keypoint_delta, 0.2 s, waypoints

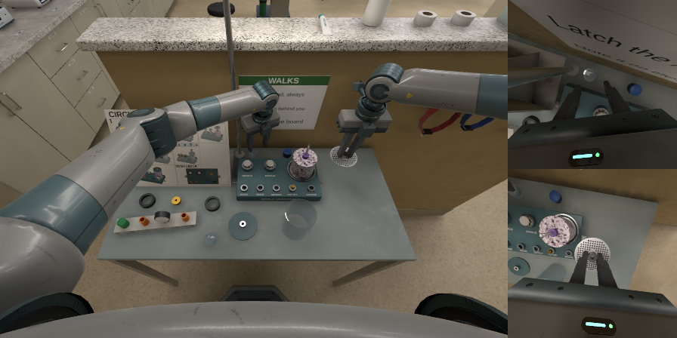R 303 556 450, 0 100 0, 100 0 0, 21. L 14 660 575, -6 99 11, 90 1 44, 56. Base. Head 0 55. Camera 750, 0 82 57, 100 0 0

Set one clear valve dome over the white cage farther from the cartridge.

R444465521504500499495500499 L487535518496499506501499497 B500500500
